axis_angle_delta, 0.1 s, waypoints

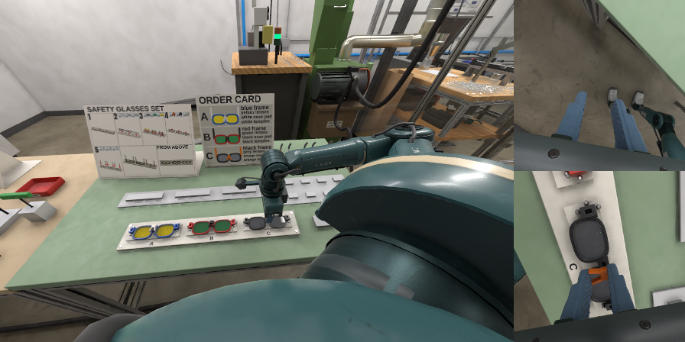R 310 -281 53, 1 2 -100, 83 -56 0, 21. L 461 324 131, 0 0 -100, -9 -100 0, 32. Base. Head -40 42. Camera 94 -53 525, 57 -47 -67, -64 -77 0

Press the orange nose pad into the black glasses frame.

right position: 0.0 0.0 0.0; rotation: 0.81 -0.27 0.52 0.1; gripper: 1.1
left position: -0.1 -0.1 0.0; rotation: 0.44 0.40 0.80 0.2
base: 0.0 0.0 0.0
